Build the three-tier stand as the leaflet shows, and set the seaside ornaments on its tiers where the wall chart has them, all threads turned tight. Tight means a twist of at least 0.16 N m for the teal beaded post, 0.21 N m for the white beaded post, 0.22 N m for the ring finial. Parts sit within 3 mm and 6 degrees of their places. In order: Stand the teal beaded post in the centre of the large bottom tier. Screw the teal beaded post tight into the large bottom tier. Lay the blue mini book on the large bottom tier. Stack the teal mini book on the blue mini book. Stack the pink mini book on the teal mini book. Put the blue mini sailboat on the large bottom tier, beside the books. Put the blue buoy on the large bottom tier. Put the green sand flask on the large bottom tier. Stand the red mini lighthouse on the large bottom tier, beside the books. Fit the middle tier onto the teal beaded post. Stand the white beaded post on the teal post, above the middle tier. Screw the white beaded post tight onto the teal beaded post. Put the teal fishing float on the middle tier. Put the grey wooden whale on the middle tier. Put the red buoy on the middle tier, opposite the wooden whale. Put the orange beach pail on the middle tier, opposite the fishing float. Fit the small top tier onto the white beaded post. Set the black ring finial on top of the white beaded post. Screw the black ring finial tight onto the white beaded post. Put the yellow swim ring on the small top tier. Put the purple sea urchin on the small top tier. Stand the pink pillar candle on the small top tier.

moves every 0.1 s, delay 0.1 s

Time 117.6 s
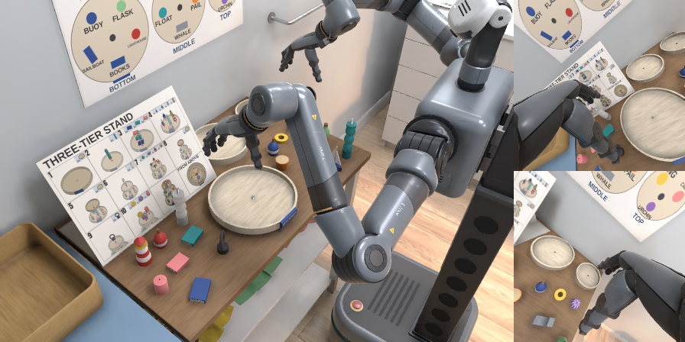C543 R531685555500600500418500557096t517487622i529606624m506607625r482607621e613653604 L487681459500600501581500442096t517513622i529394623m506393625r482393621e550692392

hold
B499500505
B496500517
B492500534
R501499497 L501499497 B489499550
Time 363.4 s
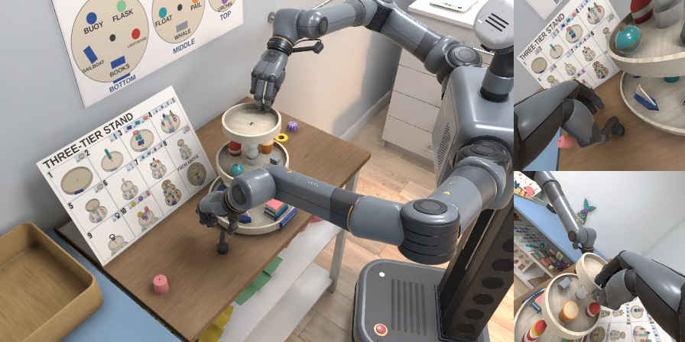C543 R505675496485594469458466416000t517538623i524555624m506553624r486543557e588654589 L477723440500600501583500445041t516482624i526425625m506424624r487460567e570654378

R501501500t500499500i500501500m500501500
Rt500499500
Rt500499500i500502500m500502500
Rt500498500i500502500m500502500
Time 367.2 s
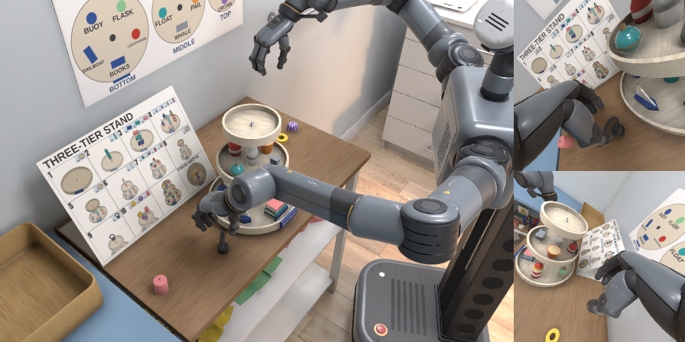C543 R508671541499600499413498451041t517518624i526576625m506576625r487540567e606643598 L477723441500600501583500445042t517484624i526426625m506425625r485424621e570654378

Lt500498500i500499500
hold
Lt500499500
hold
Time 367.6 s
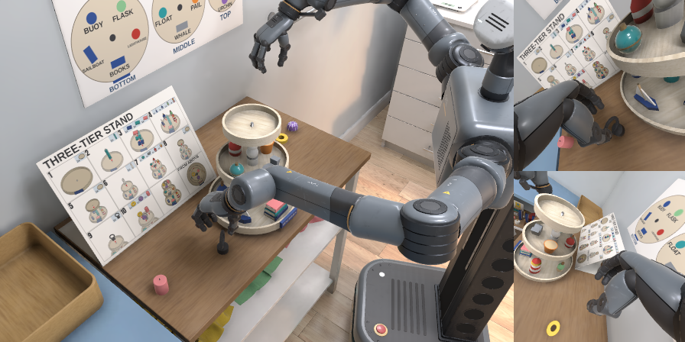C543 R509671542500600500412500452041t517518624i526576625m506576625r487540567e606643598 L477723440500600501583500445041t517482624i526425625m506425625r485424621e570654378

hold
L500513500
L500526500
L500533499
L500533500
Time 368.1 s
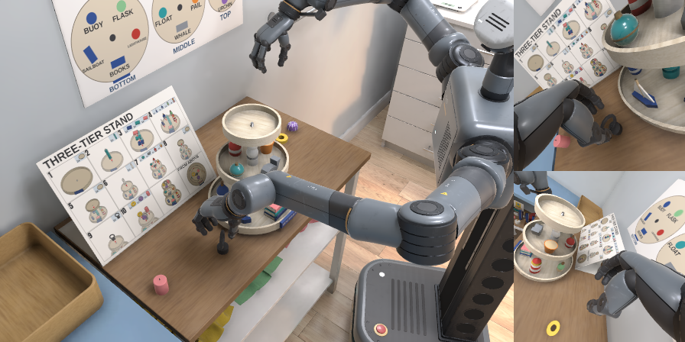C543 R509671542500600500412500452041t517518624i526576625m506576625r487540567e606643598 L477730440500600501583500445041t517482624i526425625m506425625r485424621e568657379

R500500500 L501530500
L501525500e494506504
L500515500
hold
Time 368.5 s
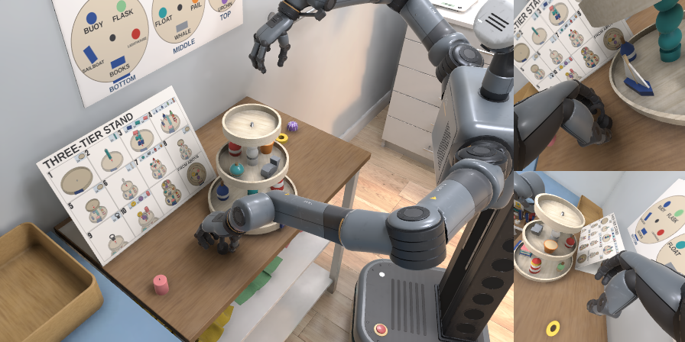C543 R508671542500600500412500452041t517518624i526576625m506576625r487540567e606643598 L477742440501600501583500445041t517482624i526425625m506425625r485424621e566660380

hold
L501500500t500497500i500503500m500503500r500503500
Lt500495500i499506500m500505500r500505500
Lt500494500m500505500r500505500
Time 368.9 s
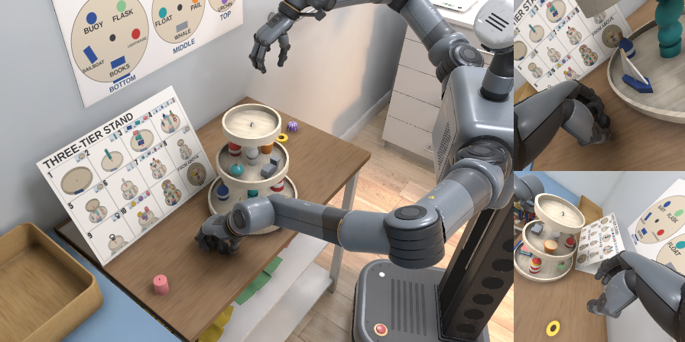C543 R508671542500600500412500452041t517518624i526576625m506576625r487540567e606643598 L477743440500600501583500445034t517479624i526429625m506428625r485428621e566660380

Lt500495500i499506500m500505500r500505500
Lt500495500i499506500m500505500r500505500
Lt500498500i499506500m500505500r500505500
Lt500500499i499506500m500505500r500505500
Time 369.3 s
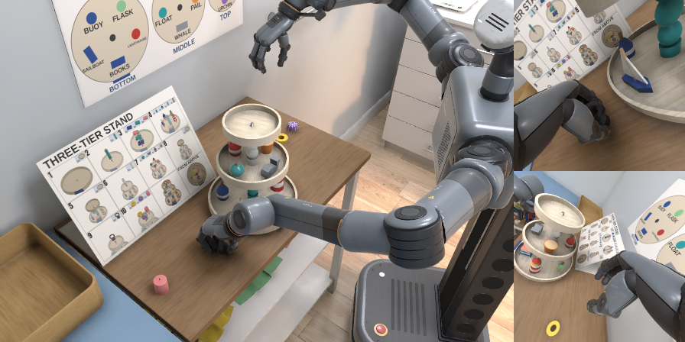C543 R508671542500600500412500452041t517518624i526576625m506576625r487540567e606643598 L477743440500600501583500445025t517476624i525435625m506434625r486434621e566660380

Lt500495499i500503499m500501499r501507500
Lt501485497i500506498m500502499
Lt502477494i499509497m500503498
Lt503478493i499511496m500506498
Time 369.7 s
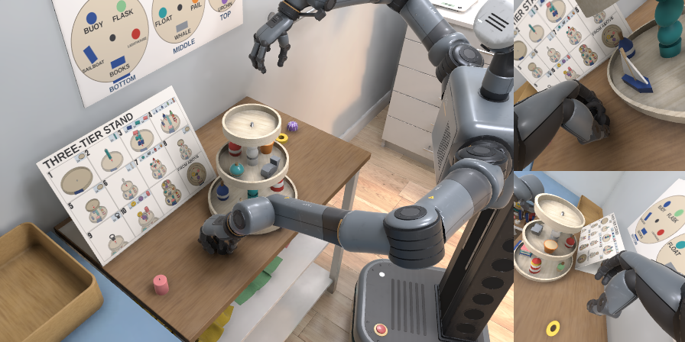C543 R508671542500600500412500452041t517518624i526576625m506576625r487540567e606643598 L477743440500600501583500445022t516473623i525436625m506433625r486440621e566660380

Lt503478494i499513496m500508498r500501500
Lt503480494m500509497r500501500
hold
hold
L501481501
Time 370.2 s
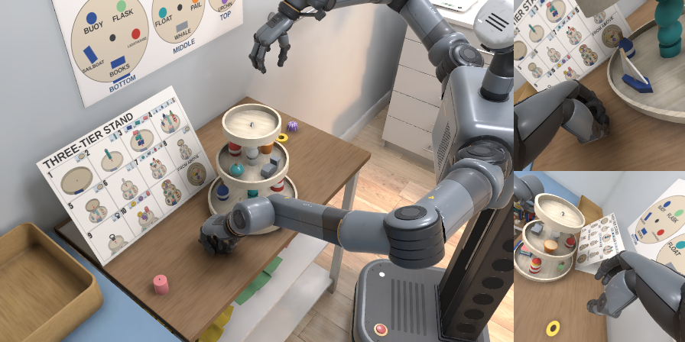C543 R508671542500600500412500452041t517518624i526576625m506576625r487540567e606643598 L477743440500600501583500445022t516473623i525436625m506433625r486441621e566660380

L501463503500499500500
L502451506500497500500
L505448510499496500500
L505446511499496500500
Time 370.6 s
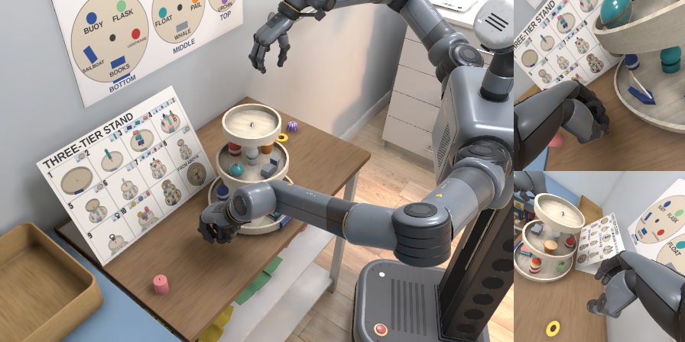C543 R508671542500600500412500452041t517518624i526576625m506576625r487540567e606643598 L478724443500600501585500448022t516473623i525436625m506433625r486441621e570655378

L505446512500495500500e506483501
L505446512500495500500e504483503
L506447513500496500500e503484504
L506448513500496500500
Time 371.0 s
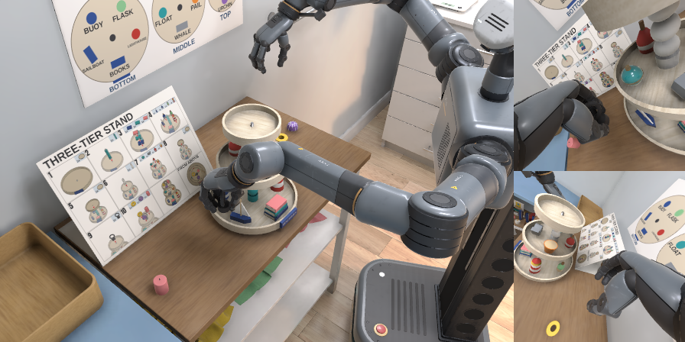C543 R508671542500600500412500452041t517518624i526576625m506576625r487540567e606643598 L480704447500600501588500453022t516473623i525436625m506433625r486441621e572648379

L505447512500495500500
L505447512500495499500
L506447513500495499500
L507449516500494500500
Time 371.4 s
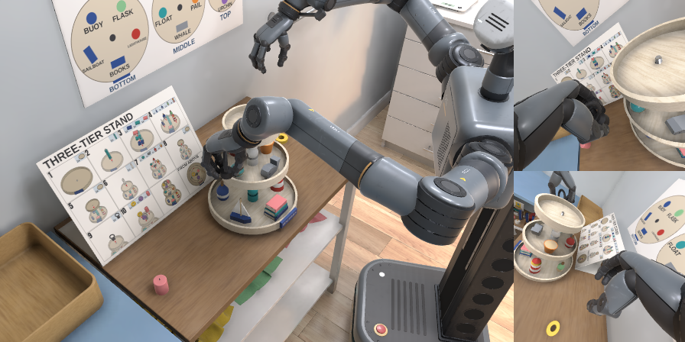C543 R508671542500600501412500452041t517518624i526576625m506576625r487540567e606643598 L482681453500600501591500460022t516473623i525436625m506433625r486441621e571642382

L509452520500493500500e495483515
L514465530500489500500e493482519
L518480541500484500500e490483523
L520494547499482500500
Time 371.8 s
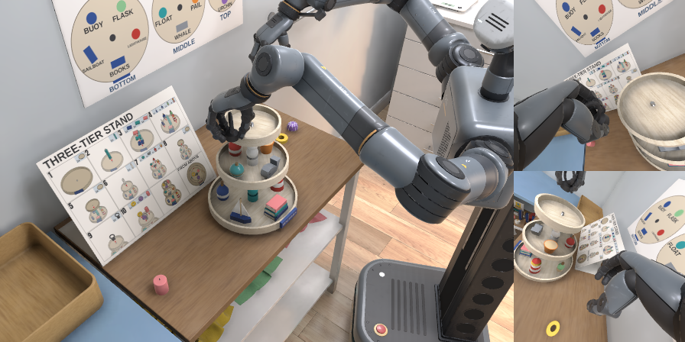C543 R509671542500600501412500452041t517518624i526576625m506576625r487540567e606643598 L487663464501600501596500473022t516473623i525436625m506433625r486441621e568635390

L520503546499482500500
L516512535500486500500
L510516522501491500500
L505511510t504480494
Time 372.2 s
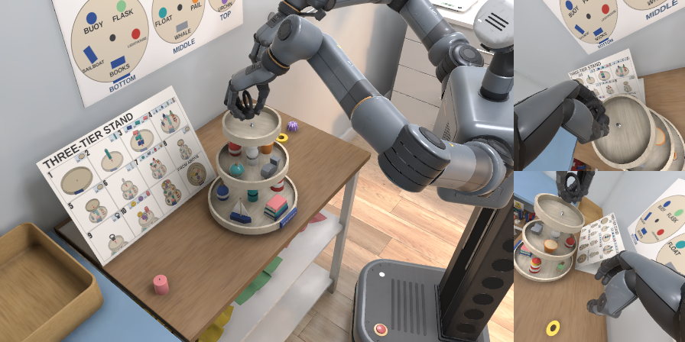C543 R508671543500600500412500452041t517518624i526576625m506576625r487540567e606643598 L495666481501600501600499497022t516473623i525436625m506433625r486441621e562632400

hold
hold
hold
L501506500500500503500
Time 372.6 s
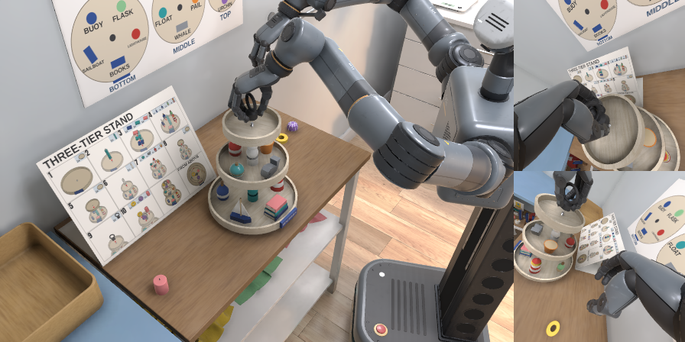C543 R508671542500600500412500452041t517518624i526576625m506576625r487540567e606643598 L495668483501600501600499498022t517473623i525436625m506434625r486441621e562632401

L502513499500500506500
L502514499500500505500
L501510499
hold
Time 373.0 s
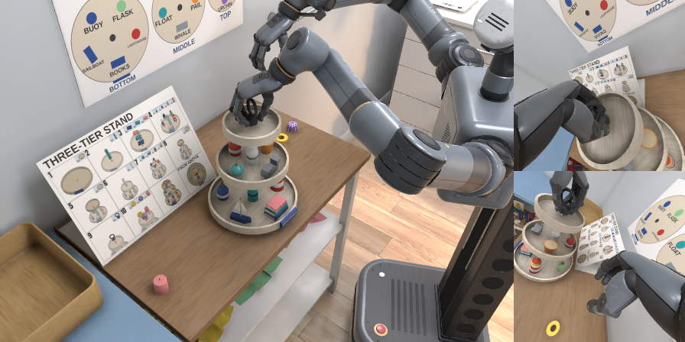C543 R508671542500600500412500452041t517518624i526576625m506576625r487540567e606643598 L496673482494600501600506499022t517473623i525436625m506434625r486441621e562634398

hold
hold
L500501500
L500501500500504500500e502499498
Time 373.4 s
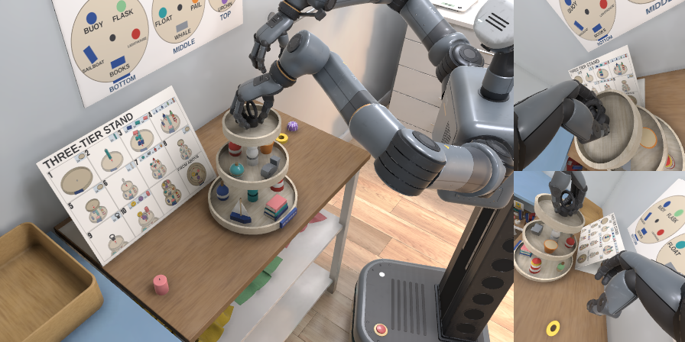C543 R509671542500600500412500452041t517518624i526576625m506576625r487540567e606643598 L496673483495600501600505498022t517473623i525435625m506434625r486441621e562634398

L499500500499523497500e506503489
L498500499498542494500t502481495
L498500499499551496500
L499500499500552499500t502482495m500507497
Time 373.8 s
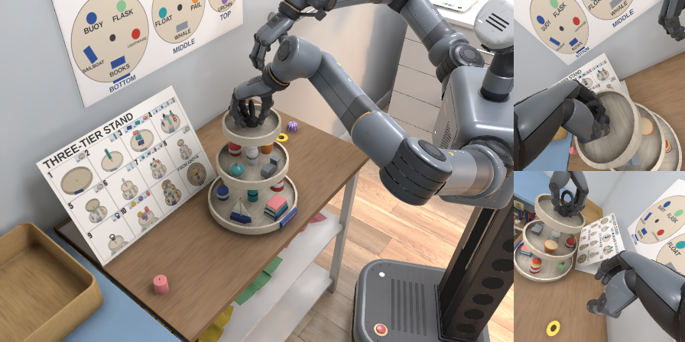C543 R509671542500600500412500452041t517518624i526576625m506576625r487540567e606643598 L496673482501600500580500440022t518473624i525436625m506435624r486441621e564637393

L500500499500552500500i499512496
L500500499500552500500m500506498e488512507
L499499499500552500500
L499499499501552500500t501484496i499510497m500505498
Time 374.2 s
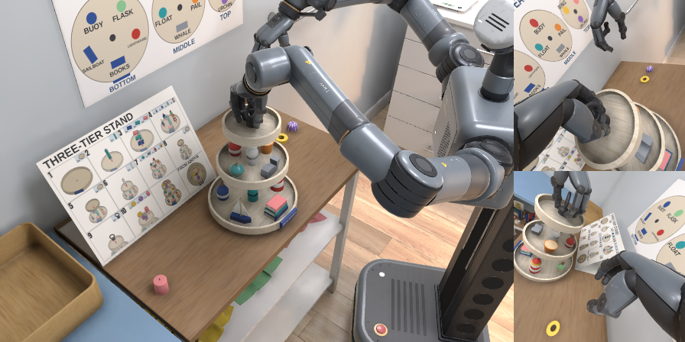C543 R509671542500600500412500452041t517518624i526576625m506576625r487540567e606643598 L496673482500600500525500403022t518474624i525436625m506435624r486441621e559643395

L500500499501536499500t500493499i500504499m500502499
L500500500500515499500t499500500i500500499m500499500
L500499499t500501500i500499500r500499500
Lt500502500i500499500m500498500r500497500
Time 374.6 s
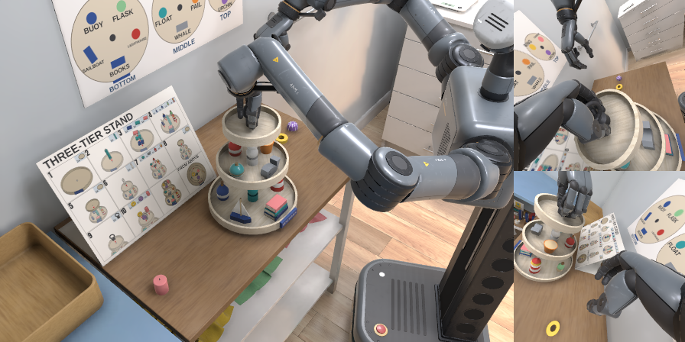C543 R509671542500600500412500452041t517518624i526576625m506576625r487540567e606643598 L496673482500600501493501400025t518475624i525434625m506433625r486441621e555646401

Lt500502500i500499500m500498500r500496500
L500500499500498500500t500504500i500496500m500496500r499494500
L500500499500481500500t499506500i501490500m500492500r499491500e511492486
L501500499499459500500i501492500m500494500r499490500
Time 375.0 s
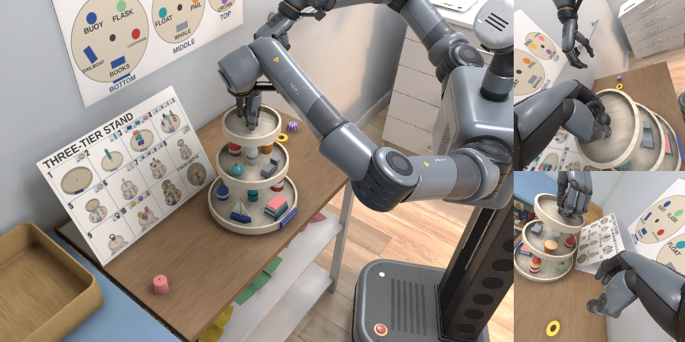C543 R508671542500600500412500452041t517518624i526576625m506576625r487540567e606643598 L495673482501600500513500401037t518480624i526426625m506427625r486432621e556645398

L502499499500448500500i500496500r499491500
L503499501501447501500
L502500502500448501500e515483494
L500500503500447500500
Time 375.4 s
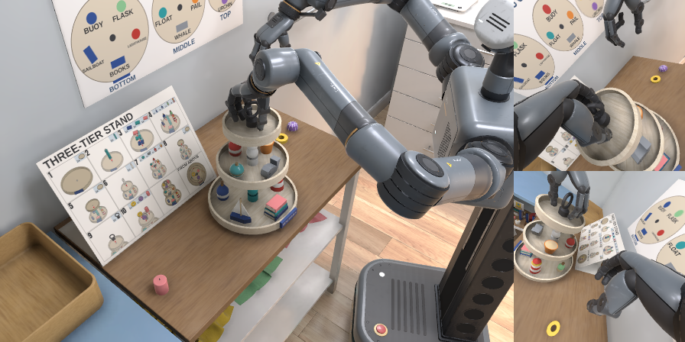C543 R509671542500600501412500452041t517518624i526576625m506576625r487540567e606643598 L496673481501600500573499432041t517482624i526425625m506425625r485425621e565638392

L500500503500446501500
L500500502500444501500
L499499502500441501500e489481537
L498499502499440501500
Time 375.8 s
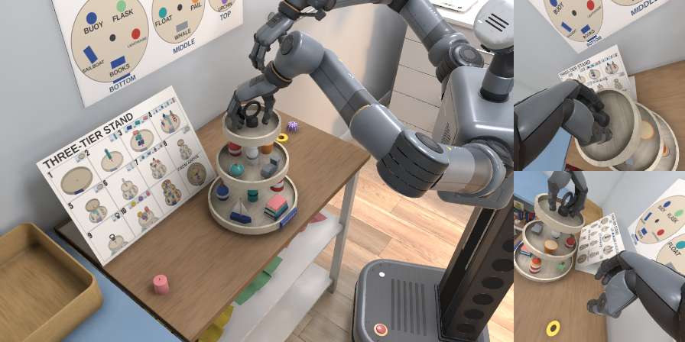C543 R509671542500600501412500452041t517518624i526576625m506576625r487540567e606643598 L496673482502600502598498520041t517482624i526425625m506425625r485425621e562632402

L498499502499441501500t499493500i500505500m500504500r500504500
L499500501499441500500t499492500i499506500m500505500r500505500e490487557
L499501500498448500500t500492500i499507500m500505500r500505500e500481557
L500499500498470501500t500494500i499507500m500505500r500505500e506484537
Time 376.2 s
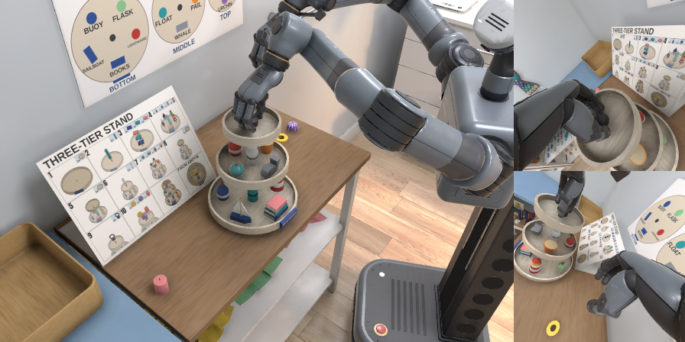C543 R508671542500600501412500452041t517518624i526576625m506576625r487540567e606643598 L495674483501600501559498581028t517475624i526431625m506430625r485429621e558625425

Lt500495500i499507500m500505500r500505500
L500499498500499500500t500494499i500502499m500501499r500505500
Lt501494498i500505498m500502499r501506500
L500499499t501487496i499507498m500503499
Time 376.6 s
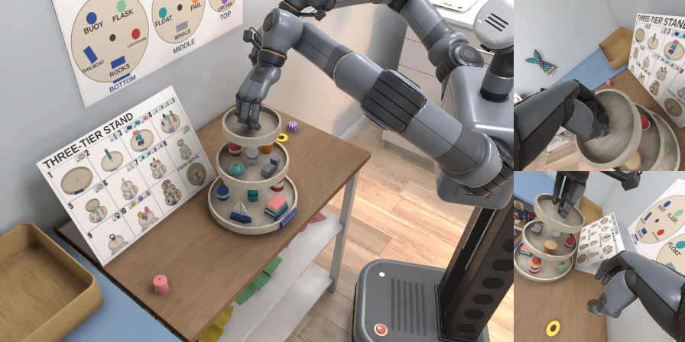C543 R508671542500600500412500452041t517518624i526576625m506576625r487540567e606643598 L495673483501600501552499585023t517472624i525434625m506431625r486437621e559624428

L500499499500507500500t502480493i499511497m500506498
L500499498500529500500t501484496i499509498m500505499e507496472
L500499498500550500500t501487497i499508498
L501499498500558500500t501485496i499508498
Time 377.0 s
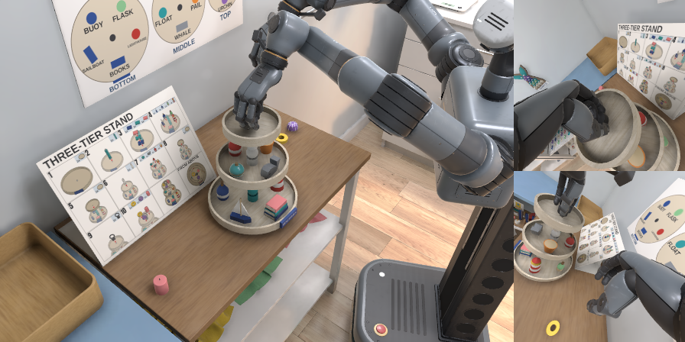C543 R509671542500600500412500452041t517518624i526576625m506576625r487540567e606643598 L495673483501600500587499548022t517472624i525435625m506432625r486439621e562623417

L500499499501559500500t502482494i499509497m500505498
L500499499501559500500t501481494
L500499498501558501500
L500499498501556501500
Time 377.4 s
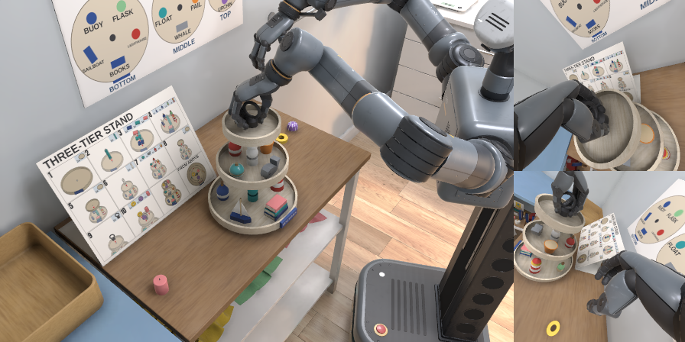C543 R509671542500600500412500452041t517518624i526576625m506576625r487540567e606643598 L496673483501600500597499474021t517472624i525436624m506432624r486439621e565631397

L499499498501553500500e503514483
L498498499501551500500e493519493
L498498500501551500500e481533500
L497498499501554500500e473537511
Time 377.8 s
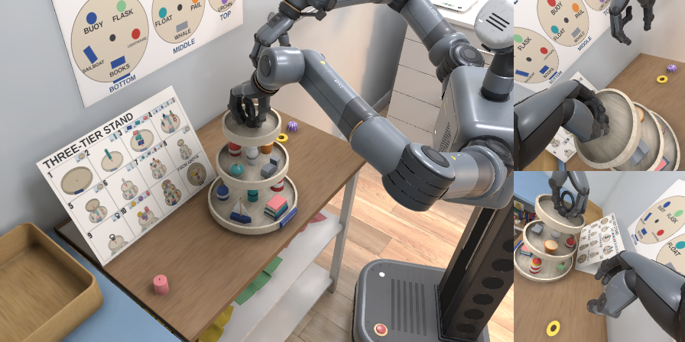C543 R509671542500600500412500452041t517518624i526576625m506576625r487540567e606643598 L496673482500600500551499414021t517472624i525435624m506432624r486439621e562641393

R499500501 L497498499501557500500t501482495
L498498501501544500500t500492498i500505499m500502499
L498498501501520499500t499500500i500501500m500499500
Lt499501500i500499500r500499500
